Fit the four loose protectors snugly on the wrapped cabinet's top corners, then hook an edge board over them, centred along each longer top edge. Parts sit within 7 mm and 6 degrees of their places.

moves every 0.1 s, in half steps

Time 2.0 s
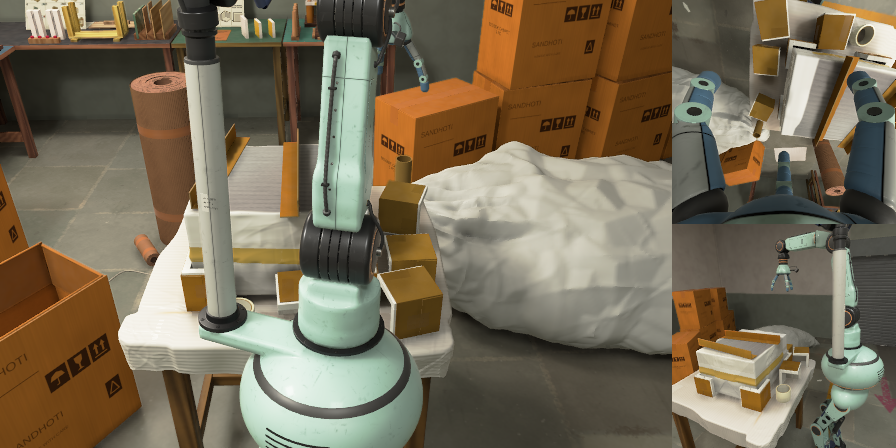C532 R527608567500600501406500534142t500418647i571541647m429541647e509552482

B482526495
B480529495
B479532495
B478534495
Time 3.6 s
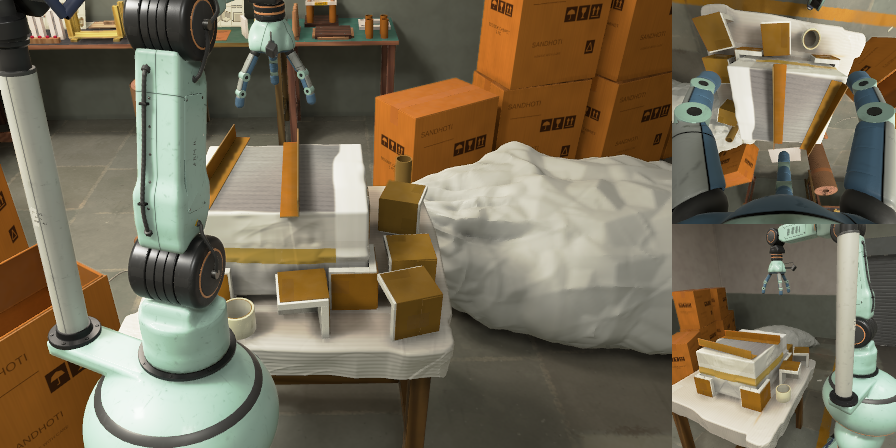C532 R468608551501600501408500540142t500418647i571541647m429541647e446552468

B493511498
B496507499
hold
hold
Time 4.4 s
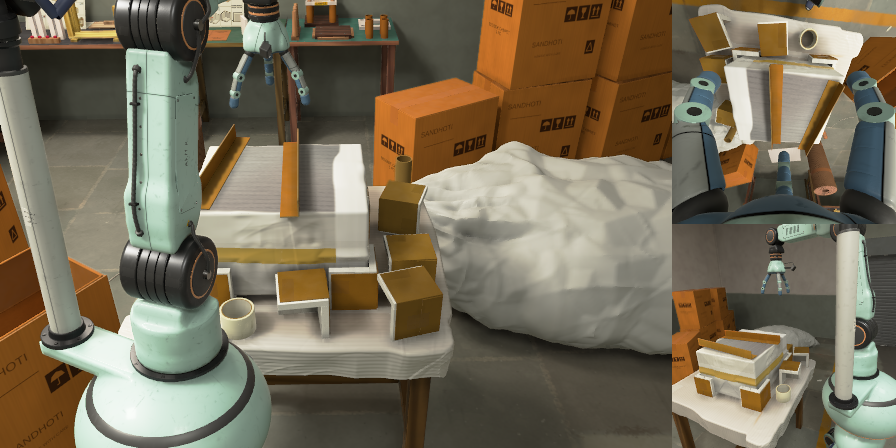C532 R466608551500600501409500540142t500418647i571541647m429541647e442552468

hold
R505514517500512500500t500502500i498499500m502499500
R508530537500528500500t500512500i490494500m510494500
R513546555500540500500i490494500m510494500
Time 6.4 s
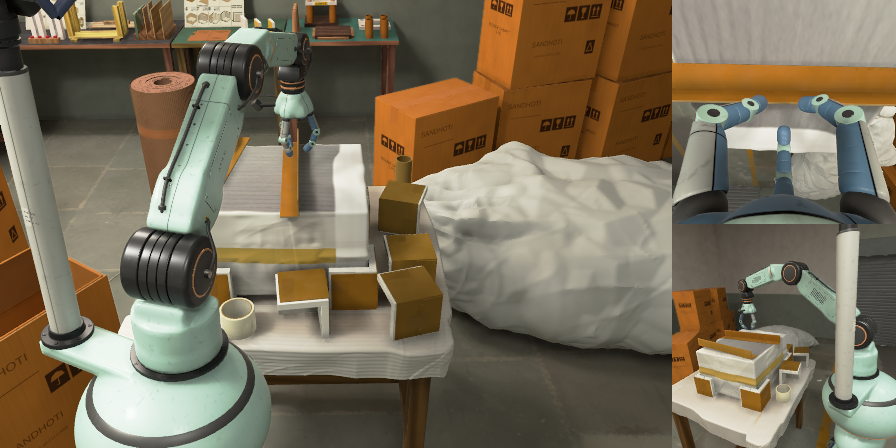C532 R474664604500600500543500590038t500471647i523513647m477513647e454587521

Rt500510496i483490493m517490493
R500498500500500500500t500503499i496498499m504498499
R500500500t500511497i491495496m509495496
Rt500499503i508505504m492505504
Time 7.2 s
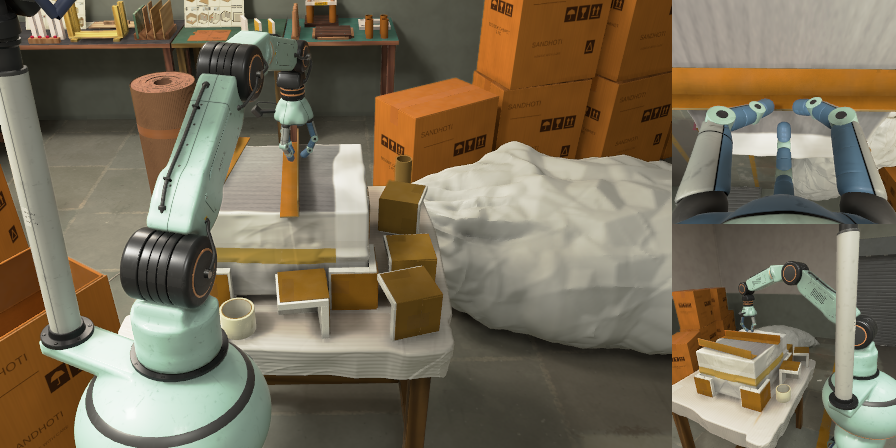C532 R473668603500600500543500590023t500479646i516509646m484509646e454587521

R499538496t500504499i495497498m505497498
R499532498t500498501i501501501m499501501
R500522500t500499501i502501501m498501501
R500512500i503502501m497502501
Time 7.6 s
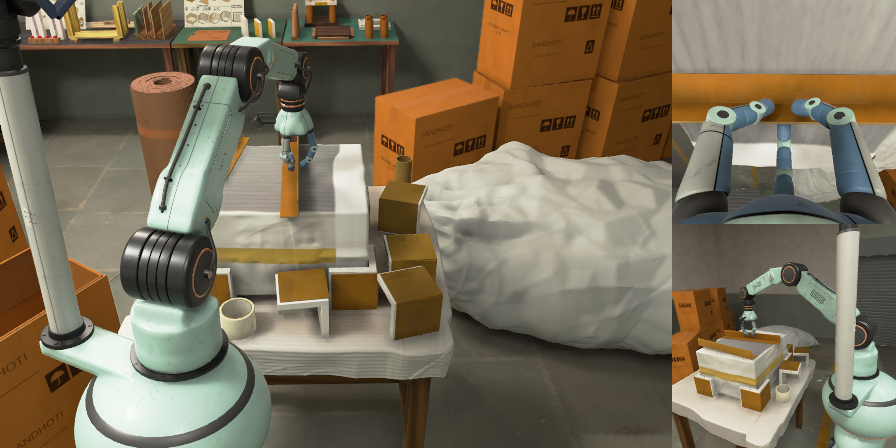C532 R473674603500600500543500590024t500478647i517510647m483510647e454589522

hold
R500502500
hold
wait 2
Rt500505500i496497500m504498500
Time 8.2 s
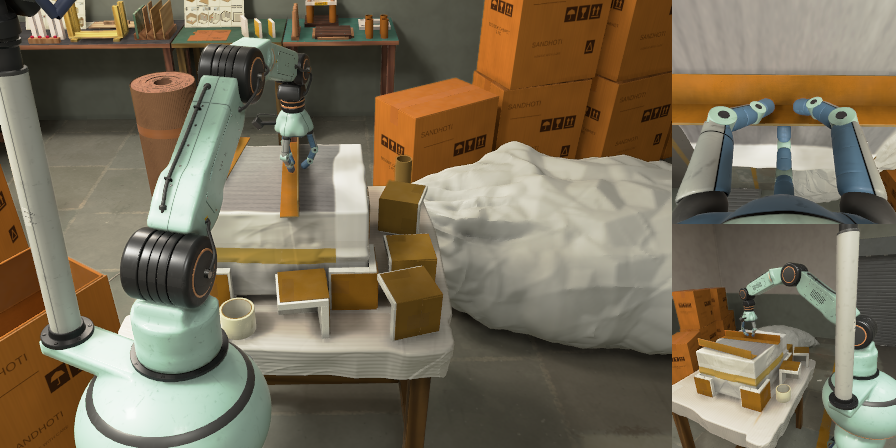C532 R473675603500600500543500590026t500479647i518511647m482511647e454589522

hold
Rt500505500i496497500m504497500
Rt500505500i495498500m504497500
Rt500505500i495498500m504497500
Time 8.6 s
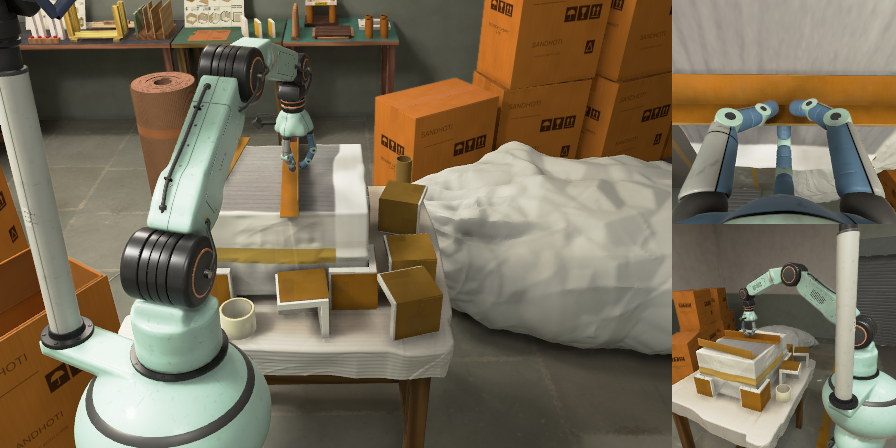C532 R473675603500600500543500590015t500485647i514508647m486508647e454589522

Rt500505500i495498500m505498500
Rt500505500i495497500m505497500
Rt500505500i495497500m500500499
Rt500506500i497498500
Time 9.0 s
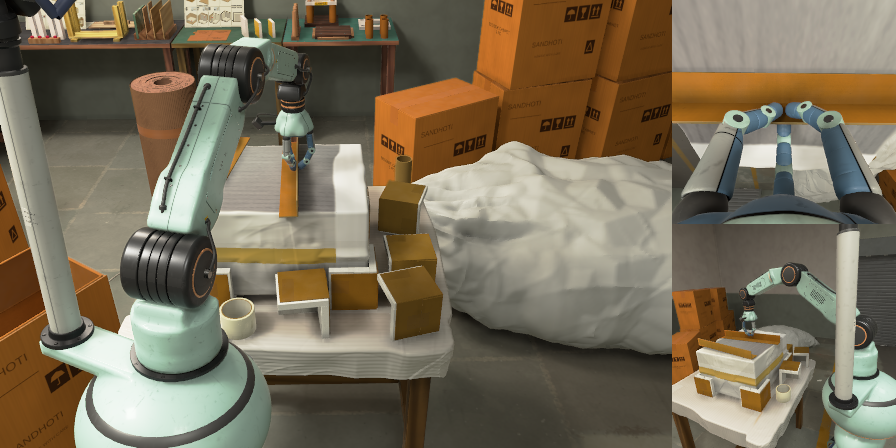C532 R473674603500600500543500590006t500490647i509505647m489506647e454589522

Rt500502499i497499499m503498499
R500500500t500508494i489494492m514492493
Rt500515490i480488485m523486486
Rt500517489i478487483m524486483
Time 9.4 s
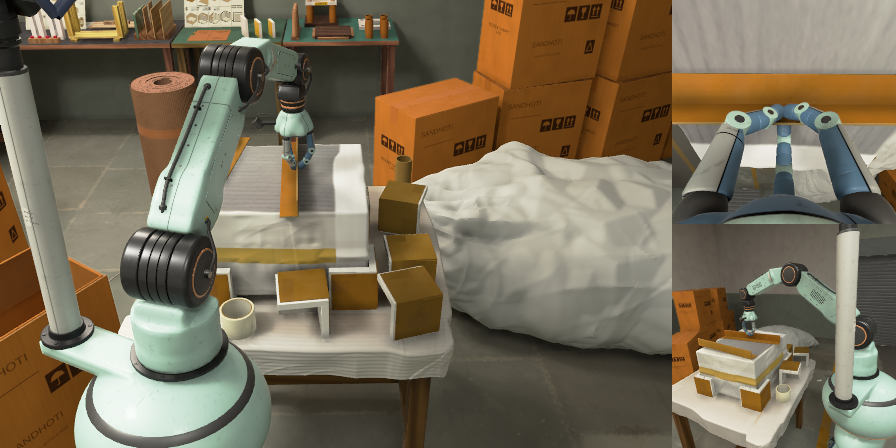C532 R473675603500600500543500590001t500493646i506503646m490505647e454589522

Rt500514492i483490488m520489487
R500490500500496500500i483491488
R498478501499486498500
R498468501498472494500
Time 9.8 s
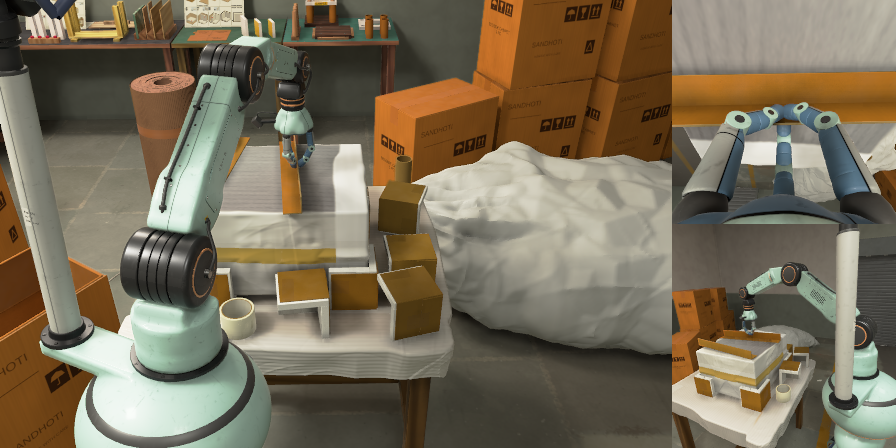C532 R473672603501600500539500592000t500493646i506503646m491505646e454588521

R498466501499456490500
R498464501497446488500t500516491i480490486m522487485
R498466501494444487500t500517489i478488483m524486482
R498468501494446487500t500519488i476487481m526485480
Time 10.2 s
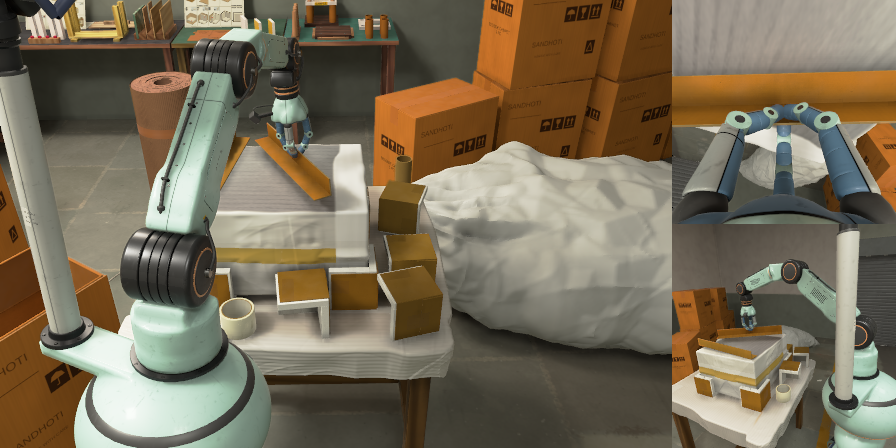C532 R473665603509600499503500600000t500493646i506503646m491505646e451586520

R497466503492444488500
R497466503492444488500
R497468505492446488500
R498468507490446486500
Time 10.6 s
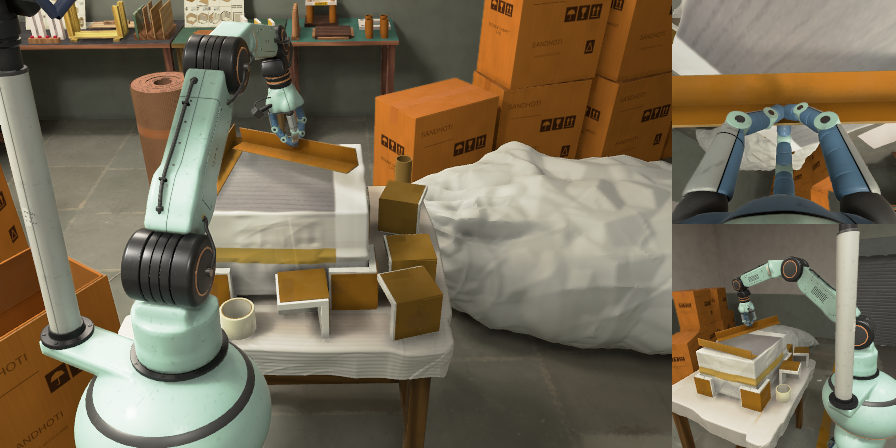C532 R473658604519598500462507592000t500493646i506503645m491505646e448583519

R498468509488446487500
R497468513488446487500
R498470515488446485500
R499474519488446485500
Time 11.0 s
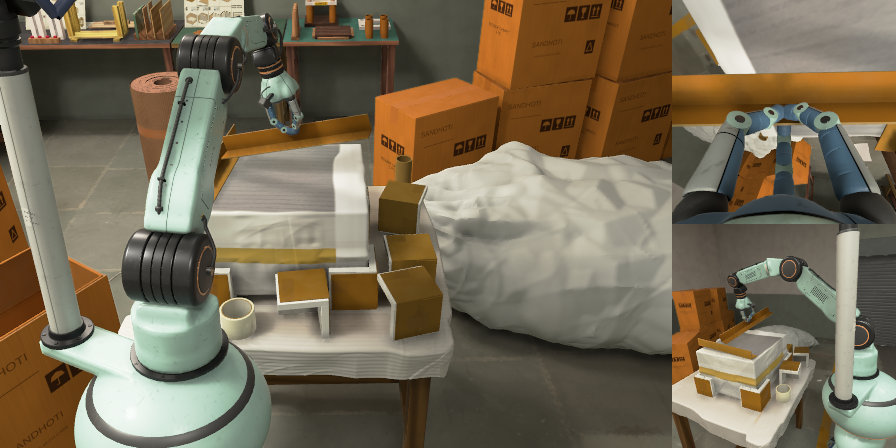C532 R473651606530596501430521568000t500493646i506503645m491505646e445584520

R499478525486446485500
R500482529485446483500
R500486531483448484500
R498494532481450482500
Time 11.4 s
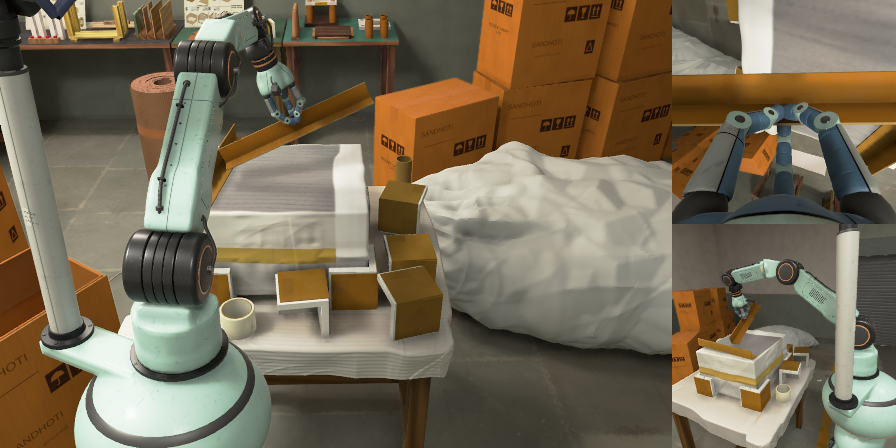C532 R473647612540592505412536532000t500493646i506503645m491505646e442588523

R499504534481450482500
R499512534478450481500
R500518529474452482500
R498524523471454483500
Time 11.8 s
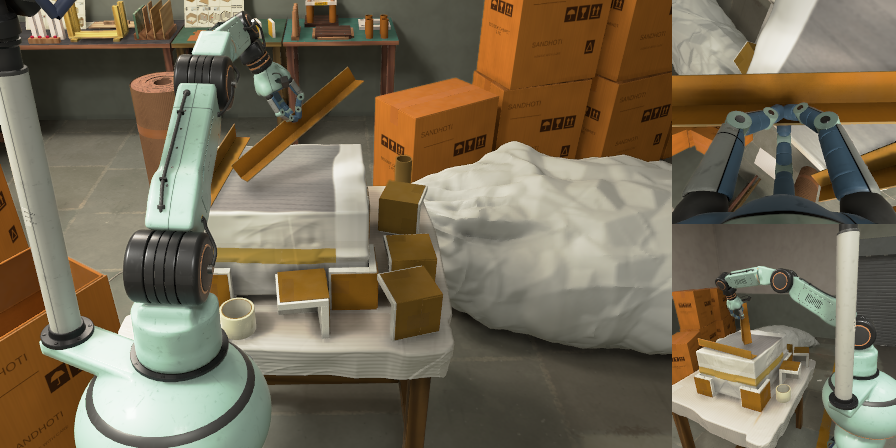C532 R473649619550587506414550491000t500493646i506503645m491505646e439597529

R498530517469454484500
R498532515467454484500
R499532511467458484500
R498534509465458485500
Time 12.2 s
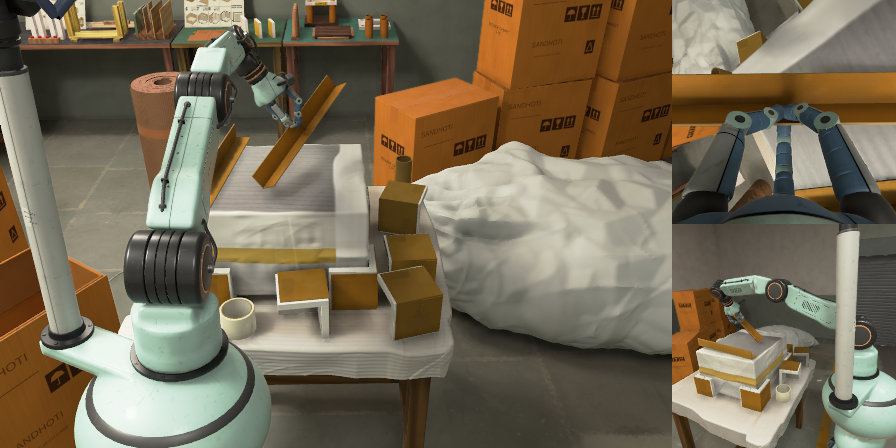C532 R473655623559581503430552451000t500493646i506503645m491505646e436606534

R498532507463458485500
R497532505463460485500
R497532505463462485500
R497538503470470488500
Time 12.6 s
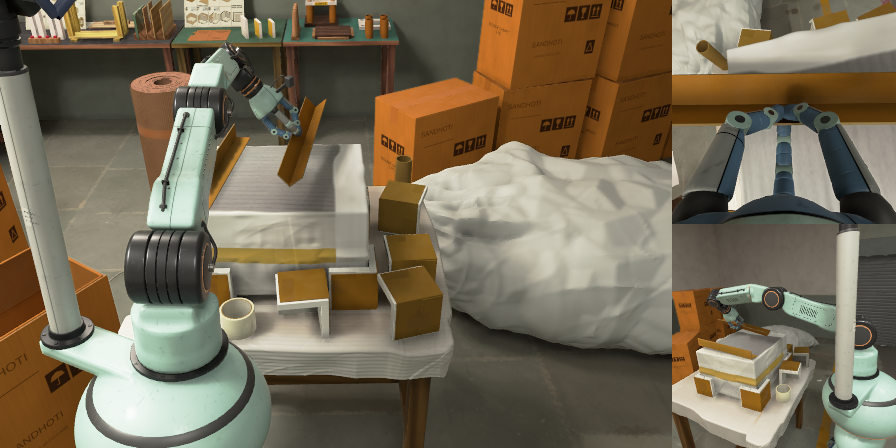C532 R472663624567574500455540420000t500493646i506503645m491505646e434615537

R499546502483484492500
R499546502493494498500
R500542500
R500534500
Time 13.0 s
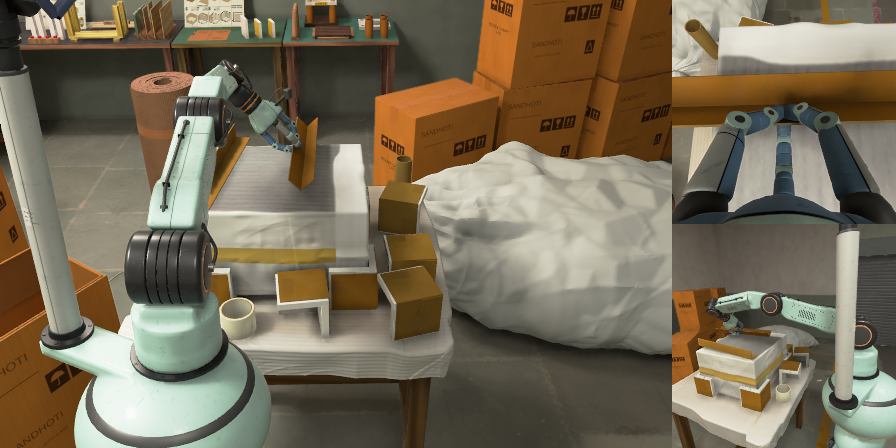C532 R472672624569572499463535414000t500493646i506502645m491505646e433619538

R498526501
R496520499
R491516498
R492510500
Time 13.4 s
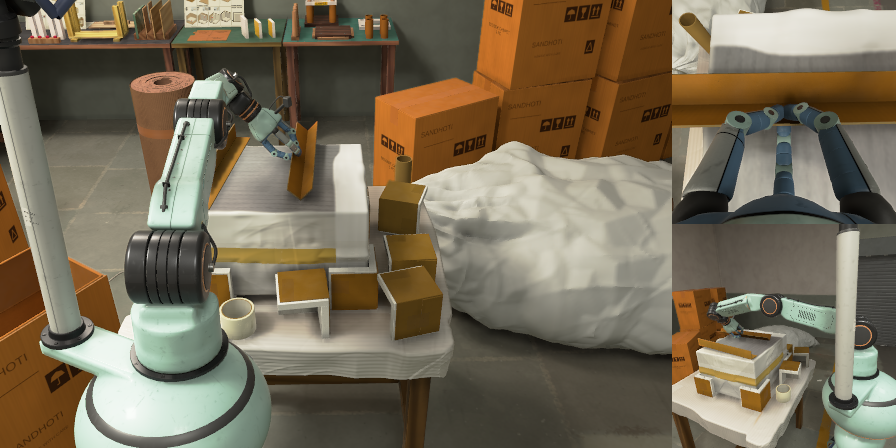C532 R471677624569572499463535414000t500493646i506502645m491505646e432621539

hold
hold
hold
R502502499t500516490i479490484m523487483
R504498501t500503496i493497493m510495492
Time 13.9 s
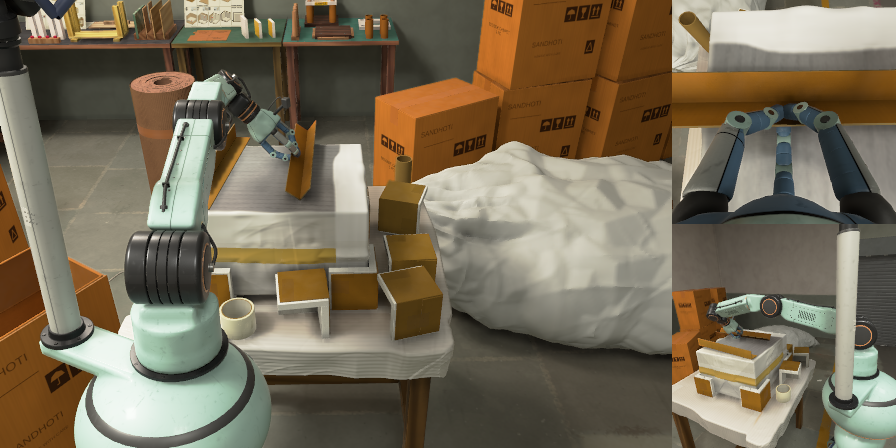C532 R471677624570572499463535414000t500493646i506502645m491505646e432621539

R506496500t500487500i509507500m494504499
R504496501t500483501i516510501m488507500
R494492500t500481502i515510502m486508501
R483492498t500490501i510507502m490506501
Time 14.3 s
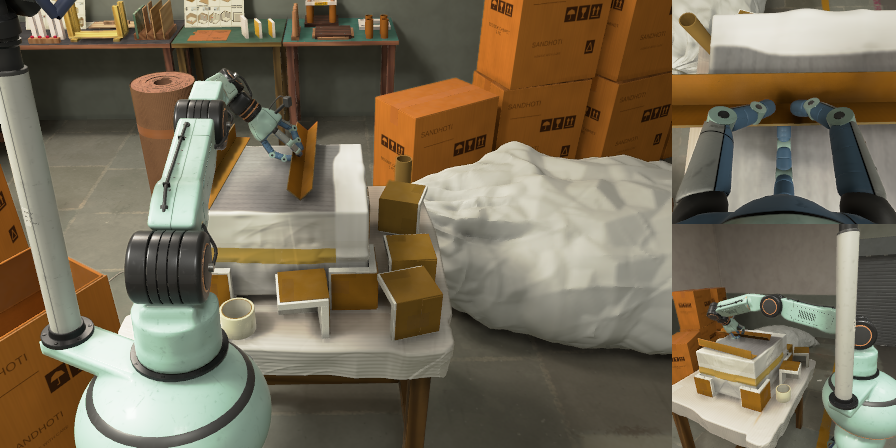C532 R471676624569572499463535414027t500477646i518510646m482511646e432621539

R473486499t500497501i504503501m496502501
R469480500t500501500
R471464500m501499500
R470448498501500502500t500501500
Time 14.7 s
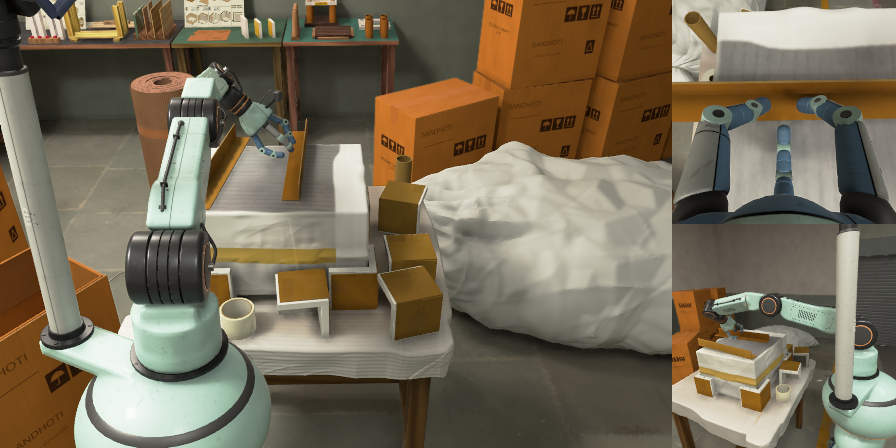C532 R465671624569572499463535414035t500475646i522513646m477513647e429619538

R450442491501500512500m501500500
R424444481503500526500
R410452475505500542500
R406464474506500552500
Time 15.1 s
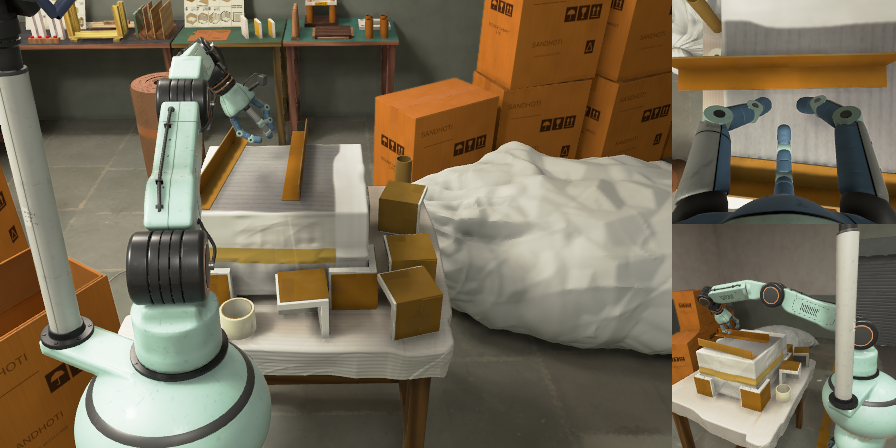C532 R450660621555584502457530415034t500475647i522513646m478513647e426606534

R404478474507502556500
R401492477505504557500
R409510477500508554500
R420526478495508549500
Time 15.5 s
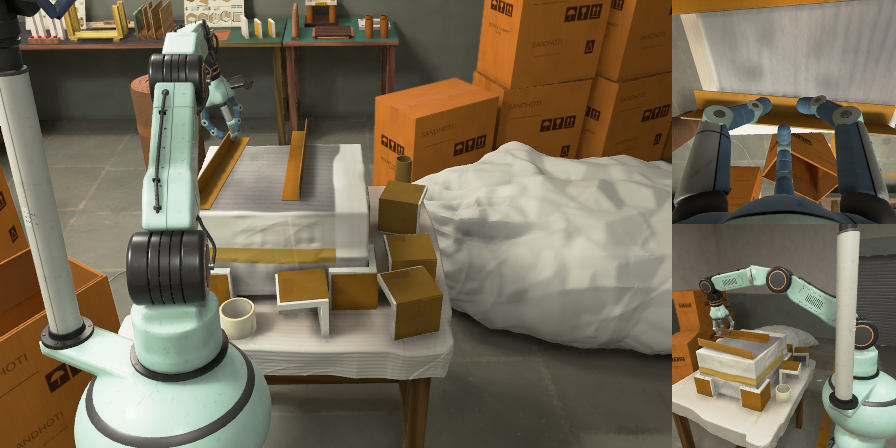C532 R428658615518598503447513416034t500475647i522513646m478513647e428594527

R446534484495508536500
R471536491498506521500
R489524497
hold
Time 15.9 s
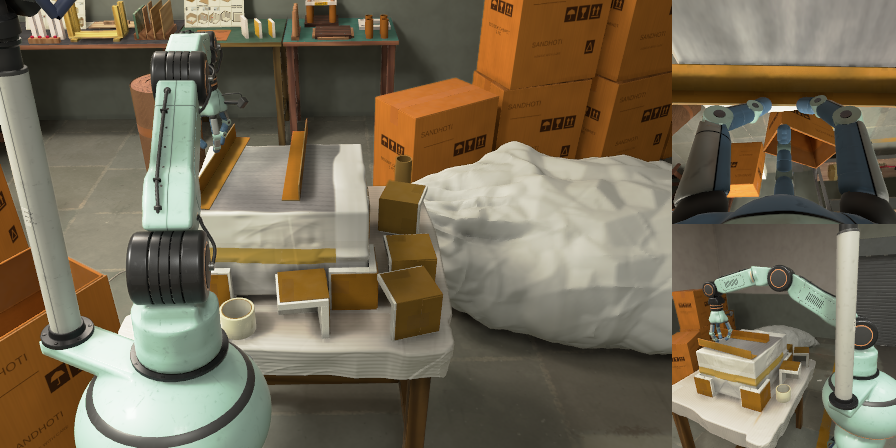C532 R419665613501600500442501418034t500475647i522513646m478513647e429593527

hold
hold
R504522499498502501500t500505500i496498500m504497500
R506544498
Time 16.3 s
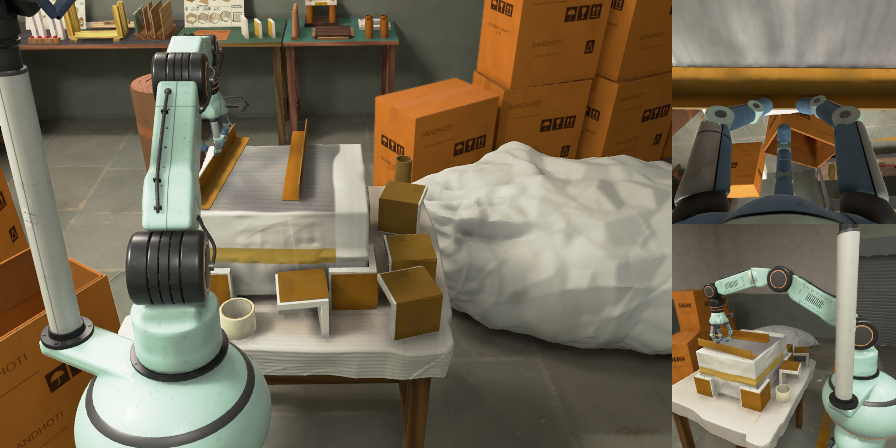C532 R420668612500600500442500419030t500477647i520512647m480512647e429593527

R504548499500502500500t500505500i496497500m505497500
R502538499t500505500i496497500m505497500
R502520499t500505500i496497500m505498500
Rt500505500i496498500m505497500
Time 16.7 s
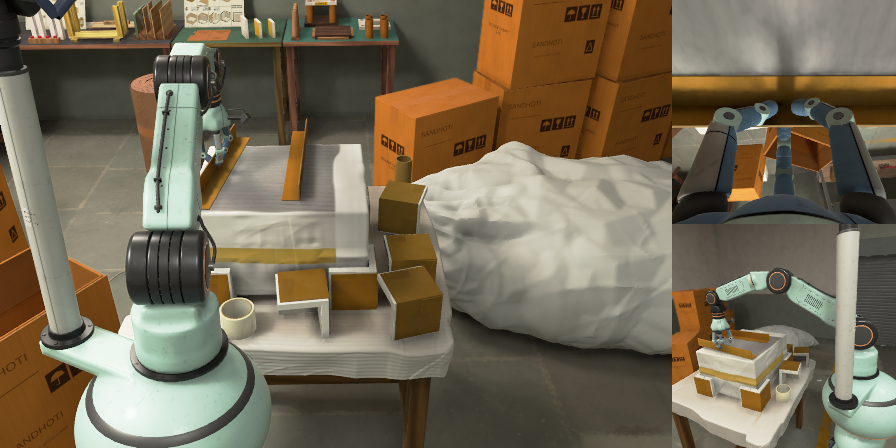C532 R420675612500600500441500419018t500484647i516509647m485508647e429595528

Rt500505500i495498500m505497500
Rt500505500i495498500m505497500
Rt500505500i495497500m505497500
Rt500505500i495497500m500500499
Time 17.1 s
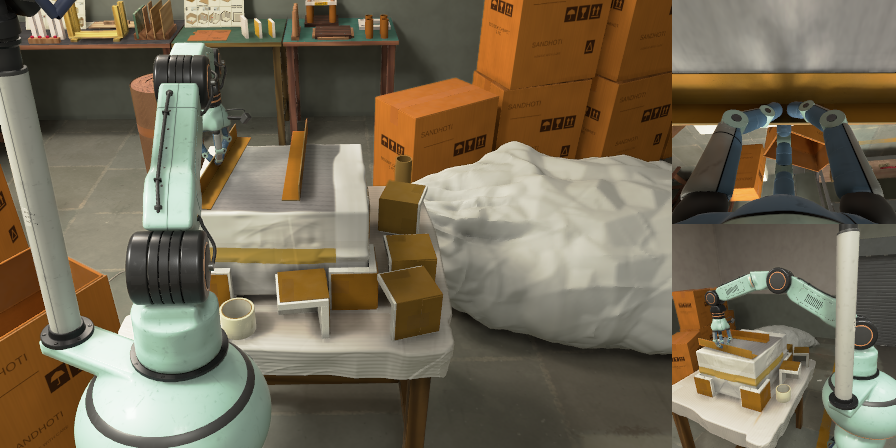C532 R420675612500600500441500419007t500489647i511506647m490506648e429595528

Rt500501500i495497500
Rt500500499i495497499
R500496500t500501499m501499499
R506476498501498489500t500509496i490495494m511494495
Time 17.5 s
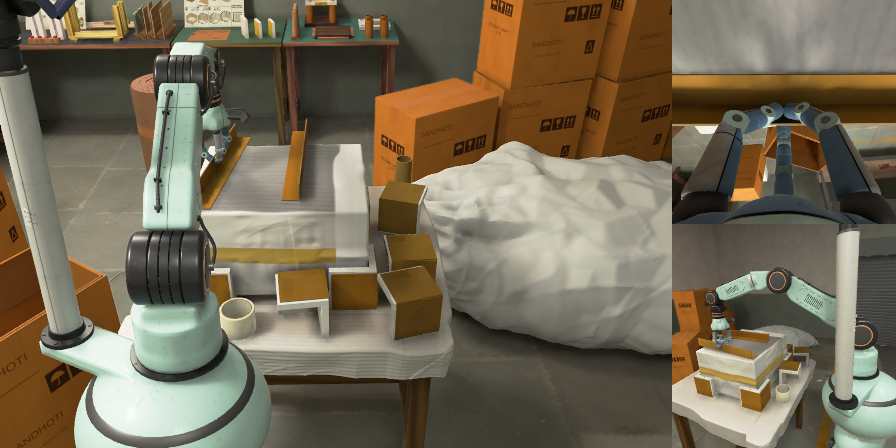C532 R421674612501600500441501419004t500491646i507504647m488507647e429595528

R517452495504494476500t500516492i483490487m519489488
R540446493504494462500t500521488i476486480m526485481
R562454493502496448500t500520488i476486480m526485481
R578482496498498440500t500519488
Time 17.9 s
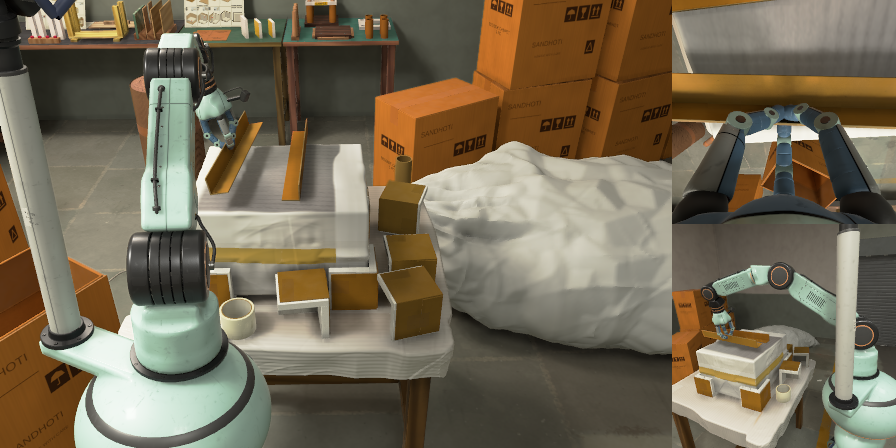C532 R432663611532595503447521418000t500494645i505503646m491506646e426591525

R580510497494498439500
R566534499492496446500
R548546500491496453500
R527544499493496465500
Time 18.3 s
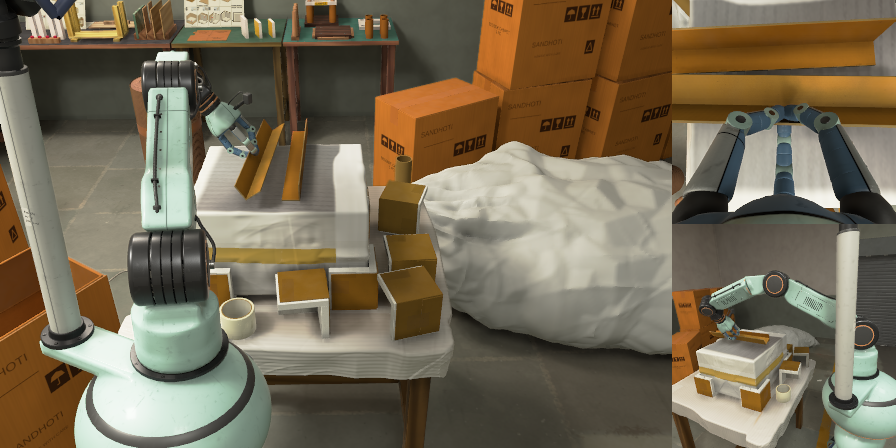C532 R446670611564576499459534415000t500494645i505503646m491506646e423598529

R510538499494496479500
R503530497497498490500
R499526498
R494520500
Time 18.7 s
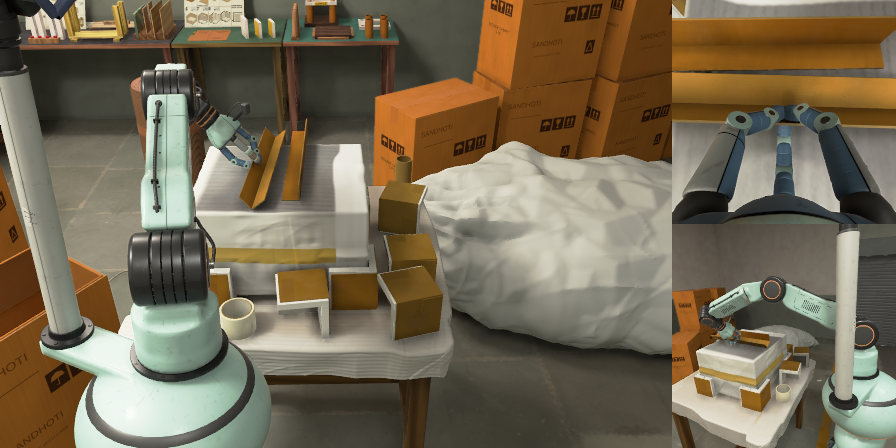C532 R446676611569572499463535414000t500494645i505503645m491506646e421603531

R490514501
R494510500
hold
hold
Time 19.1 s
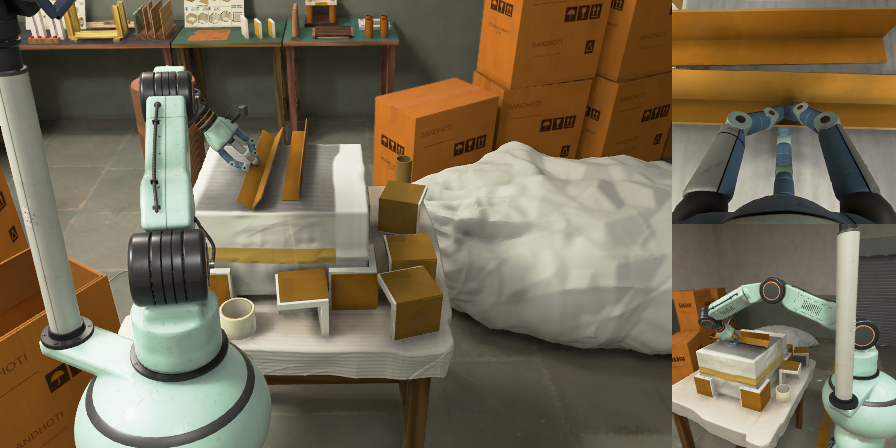C532 R445677611570572499463535414000t500494645i506502646m490506646e420604532

R502502499t500518488i477487481m525486481
R504500501t500510493i485492488m517490488
R506498500t500494498i502502497m501499496
R506496498t500483501i515509501m489506500
